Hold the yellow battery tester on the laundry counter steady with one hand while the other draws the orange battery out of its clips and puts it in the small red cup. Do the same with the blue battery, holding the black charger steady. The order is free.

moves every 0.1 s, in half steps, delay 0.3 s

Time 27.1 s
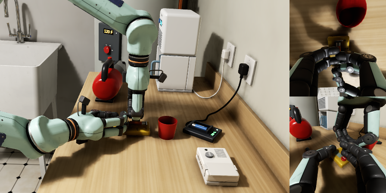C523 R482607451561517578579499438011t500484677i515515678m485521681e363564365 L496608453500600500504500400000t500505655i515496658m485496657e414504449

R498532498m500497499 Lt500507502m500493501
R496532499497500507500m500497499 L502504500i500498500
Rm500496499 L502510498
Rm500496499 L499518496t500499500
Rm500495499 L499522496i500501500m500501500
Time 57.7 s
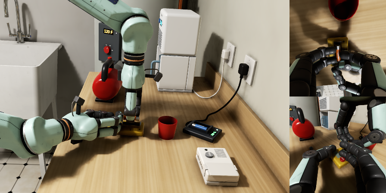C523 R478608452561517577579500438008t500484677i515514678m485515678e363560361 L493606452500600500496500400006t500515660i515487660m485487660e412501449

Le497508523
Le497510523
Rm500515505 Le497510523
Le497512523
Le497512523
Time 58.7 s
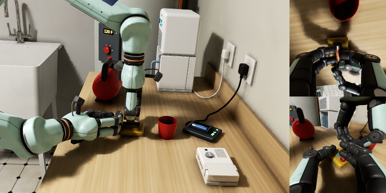C523 R478608452561517577578500438008t500484677i515514678m485515678e363560361 L493607452500600500496500400006t500514659i515486661m485486661e410506462

Le499518525
Le499520525
Le499522525
Le499522525
Le501524524
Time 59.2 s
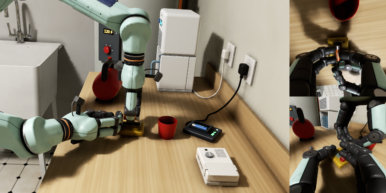C523 R478608452561517577578500438008t500484677i515514678m485514678e363560361 L493607452500600500496500400006t500514659i515486662m485486661e410511468

Lt500479483i500519488m500519488e501524524
Rm500516505 Le501526522
Le501526522
Le501528522
Le503530522
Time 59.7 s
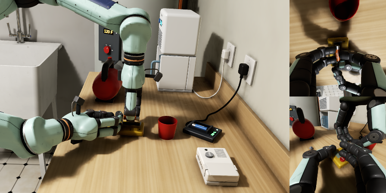C523 R478608452561517577578500438008t500484677i515514678m485514678e363560361 L493607452500600500496500400006t500514659i515486662m485486662e410517475

Le503532522
Le502532520
Le504532518
R498530498 L506496501
R497518495 L512484499500500498500
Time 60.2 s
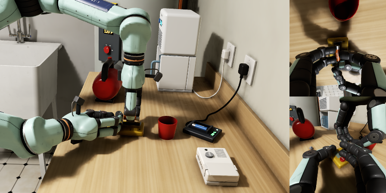C523 R478608452561517577578500438008t500484677i515514678m485514678e363560361 L493607452500600500496500400006t500514659i515486662m485486661e410524481

R494498483497506505500 L522474497500498492500
R494474471497510505500 L531468493501496484500e491492504
R496460462498516502500m500509502 L531472493502496479500e488496511
R495462466498518502500m500501500 L525480495502496479500
R494476473498518502500m500489497 L522486495502496479500
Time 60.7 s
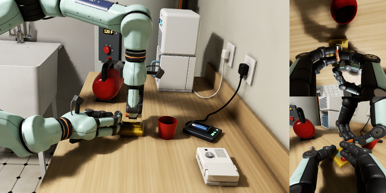C523 R477607450563519576577500436012t500484677i515514678m485524682e363553357 L496603452504600500497500400006t500514659i515486662m485486661e410527483

R498478472498518502500m500487496e479438525 L523486495502496479500
R499480465498522502500m500488496e470432549 L527484494501496477500
R502478461498528502500e461432568 L531482491500496473500
R503482456498532502500e457442575 L533484493502494469500
R504486454497534503500 L537486492501494465500
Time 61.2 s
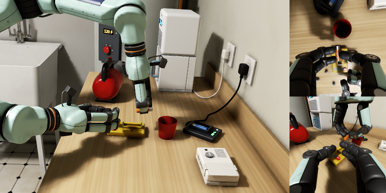C523 R476599442572521566567501426011t500484677i515514678m485521681e361540356 L503598450521598502501502400006t500514659i515486662m485486661e407526485

R505494456497530503500e460472572 L535488491501494467500
R504498469498522500500e463488577 L529494492500494473500
R501508477498516500500e462506590 L523498495501496477500
R501508484500512500500e456520599 L520500496502496479500t500479484
R499506488500510500500e458530593 L517506494501496477500
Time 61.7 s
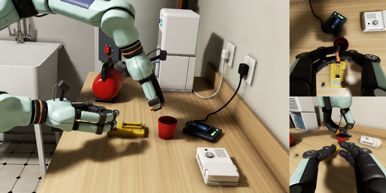C523 R477595430586524545546501411008t500484677i515514678m485515678e351526372 L513593449547588505507502400006t500514659i515486662m485486661e403526489

R502502489500510500500e464534579 L519514494500494473500
R503502493e474526553 L516522497501494475500
L510526498502496479500
L503524497501498484500
R498500500 L501520496499498488500
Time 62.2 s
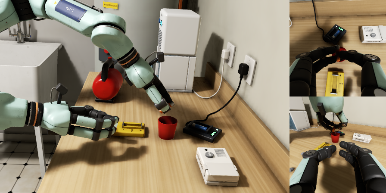C523 R478597424590525535536501407008t500484677i515514678m485515678e341531393 L519594447564576508512501401006t500514659i515486662m485486661e402529492

L500512500
L500506498502500498500
hold
hold
hold
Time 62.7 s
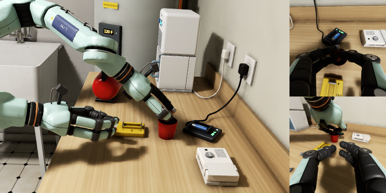C523 R478597424591525534535501406008t500484677i515514678m485515678e340532396 L521600447573567510514500401006t500514659i515486662m485486661e402534494

hold
hold
L498498500
L496496499t500480485i500519487m500519487
hold
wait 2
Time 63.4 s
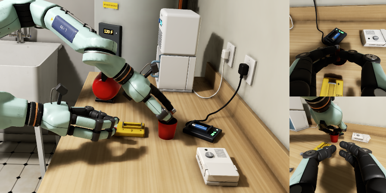C523 R478597424591525534535500406008t500484677i515514678m485515678e340532396 L521600447574567511514500401006t500514659i515486662m485486661e403534494

Lt500487491i500512493m500512493
Lt500498498i500502499m500502499
Lt500501500i500499500m500499500
hold
Lt500501500i500498500m500498500
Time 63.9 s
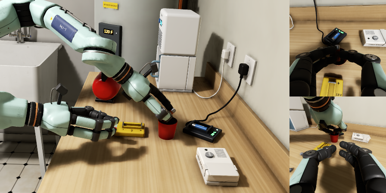C523 R478597424591525534535500406008t500484677i515514678m485515678e340532396 L521599446574567511514500401006t500515659i515486661m485486661e402534494

Lt500503500i500497500m500497500
Lt500506500i500495500m500495500
Lt500506500i500495499m500495499
hold
hold
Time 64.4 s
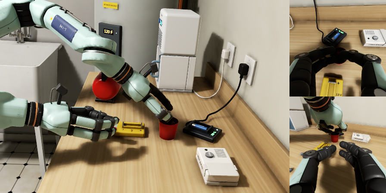C523 R478597424591525534535500406008t500484677i515514678m485515678e340532396 L521599446574567511514500401010t500517659i515484661m485484661e402534494

hold
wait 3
L500498500498500502500t500502500i500498500m500498500
Lt500505500i500495500m500495500
L502498498499500504500t500509500i500491500m500491500
L502498498500500508500t500511500i500489500m500489500
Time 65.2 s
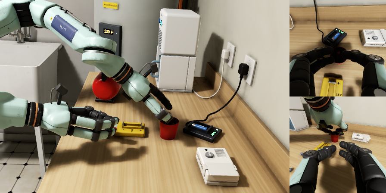C523 R478597424591525534535500406008t500484677i515514678m485515678e340532396 L520599446573567511514500401020t500522659i515480660m485480660e402534494

L502496498498498511500t500511502i500488502m500488502
L504496499499498513500t500511508i500488508m500488508
L504498499499498515500t500511512i500488513m500488513
L504496499497498517500t500512515i500493513m500493513
L504496499497498517500t500511511i500495508m500495508
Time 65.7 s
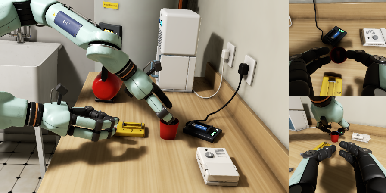C523 R478597424591525534535500406008t500484677i515514678m485515678e340532396 L521599446569572510515500401046t500535660i515467661m485467661e403533493

L505494497497498517500t500507506i500493506m500493506
L505496497497498515500i500494503m500494503
L503496497497498513500
L502498498498498511500
L502496498500500508500
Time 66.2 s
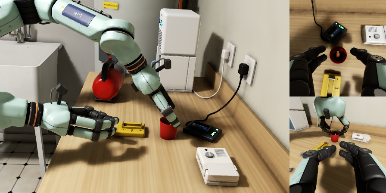C523 R478597424591525534535500406008t500484677i515514678m485515678e340532396 L522598446557582510517500401076t500551677i515453677m485453677e408531488

L502498498499500506500
L502500500499500504500
L500506502
L500510500
L498516500
